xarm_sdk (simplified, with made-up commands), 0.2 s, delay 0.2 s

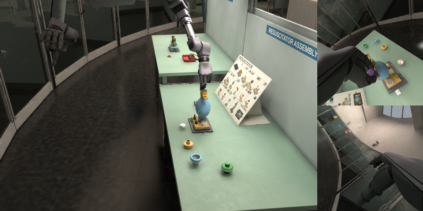R 450 -343 611, 69 -31 -65, 71 12 69, 96, tips 15 -12 123, 26 105 124, 5 106 125, -16 106 122, -40 102 103. L 224 457 250, 0 1 -100, -92 39 1, 20, tips 16 -29 124, 22 -63 125, 5 -64 125, -12 -42 56, -28 -39 51. Base. Camera 1561 -399 916, -82 35 -45, 40 92 -2
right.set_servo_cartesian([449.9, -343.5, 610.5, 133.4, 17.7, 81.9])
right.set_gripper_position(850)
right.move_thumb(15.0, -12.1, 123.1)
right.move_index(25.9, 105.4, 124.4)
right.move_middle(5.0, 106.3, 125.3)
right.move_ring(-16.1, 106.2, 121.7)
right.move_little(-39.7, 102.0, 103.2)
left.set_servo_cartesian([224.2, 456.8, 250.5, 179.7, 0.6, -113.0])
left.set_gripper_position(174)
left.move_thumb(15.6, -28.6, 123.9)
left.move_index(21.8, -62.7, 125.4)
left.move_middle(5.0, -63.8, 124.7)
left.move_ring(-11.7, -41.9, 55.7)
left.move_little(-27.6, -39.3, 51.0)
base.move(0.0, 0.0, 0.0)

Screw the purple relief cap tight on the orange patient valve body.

right.set_servo_cartesian([450.0, -343.5, 610.5, 133.4, 17.7, 81.9])
left.set_servo_cartesian([225.0, 457.3, 250.5, 179.9, 0.1, -150.2])
left.set_gripper_position(41)
left.move_thumb(16.3, -47.2, 118.8)
left.move_index(20.9, -52.7, 122.2)
left.move_middle(5.0, -56.4, 122.0)
left.move_ring(-11.5, -41.8, 55.8)
left.move_little(-27.3, -39.2, 51.0)
base.move(0.0, 0.1, 0.0)
